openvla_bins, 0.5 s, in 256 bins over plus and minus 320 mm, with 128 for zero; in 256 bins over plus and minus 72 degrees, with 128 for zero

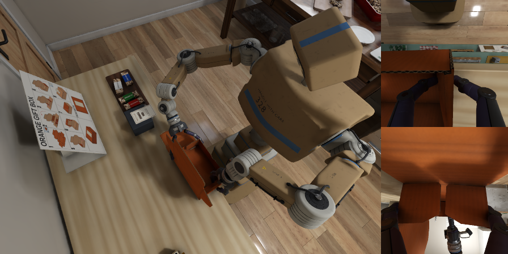R -12 113 933, 42 89 16, 84 -45 30, 126, tips 0 -86 139, 0 81 142. L 117 266 881, -23 50 84, 54 78 -31, 23, tips 0 21 145, 0 -19 144. Base. Camera 1781, 6 -47 -88

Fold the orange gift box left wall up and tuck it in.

128 128 128 128 128 128 255 128 128 128 128 128 128 129 130 128 128 128 128 1 128 127 128 128 129 128 128 128 128
